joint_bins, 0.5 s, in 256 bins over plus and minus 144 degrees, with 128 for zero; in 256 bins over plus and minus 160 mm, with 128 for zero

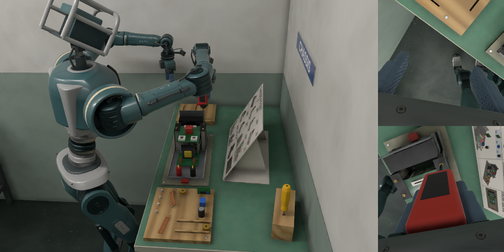R joints 100 12 -95 72 -80 89 13, 524 -21 260, 2 2 -100, 73 -69 0, 42. L joints 102 49 -105 84 -82 84 -160, 523 298 215, 0 0 -100, -24 -97 0, 84. Torso joints 451. Base. Camera -264 -1294 995, 42 75 -51, 86 -51 -4

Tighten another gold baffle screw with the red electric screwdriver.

129 128 129 128 129 129 128 74 128 128 128 129 128 128 128 195 128 128 128 128
